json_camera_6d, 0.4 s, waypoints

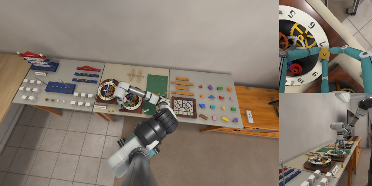R -156 117 1190, 0 38 92, -99 14 -5, 26, tips 0 -21 200, 16 9 199, -18 8 200. Base. Head -39 67. Camera 1229, 0 -39 -92
{"arm": {"position": [-0.156, 0.117, 1.190], "rotation": [0.146, 0.915, -0.377, -0.989, 0.136, -0.054], "gripper": 0.026, "thumb": [0.000, -0.021, 0.200], "index": [0.016, 0.009, 0.199], "middle": [-0.018, 0.008, 0.200]}, "base": [0.000, 0.000, 0.000], "head": [-0.674, 1.170]}

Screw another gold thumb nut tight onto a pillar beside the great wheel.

{"arm": {"position": [-0.155, 0.117, 1.191], "rotation": [0.934, 0.327, -0.145, -0.357, 0.862, -0.359], "gripper": 0.031, "thumb": [0.000, -0.022, 0.199], "index": [0.018, 0.011, 0.199], "middle": [-0.020, 0.010, 0.200]}, "base": [0.001, 0.001, 0.000], "head": [-0.674, 1.170]}
